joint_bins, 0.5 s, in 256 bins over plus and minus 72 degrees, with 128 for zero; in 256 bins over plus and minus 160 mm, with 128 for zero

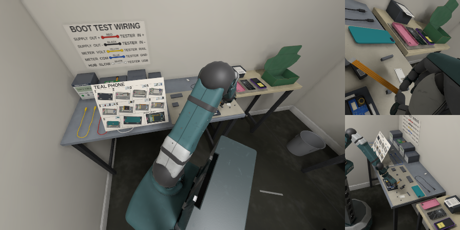R joints 99 33 103 3 12, -17 -617 913, 11 -10 -99, -32 -95 6, 0, tips 18 34 106, 19 56 108, 6 43 68. Torso joints 592. Base. Head -59 50. Camera -21 107 1540, 33 -55 -77, -86 -51 0

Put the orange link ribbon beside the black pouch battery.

128 128 128 128 128 0 128 128 128 128 128 128 128 128 128 128 128 128 131 128 128
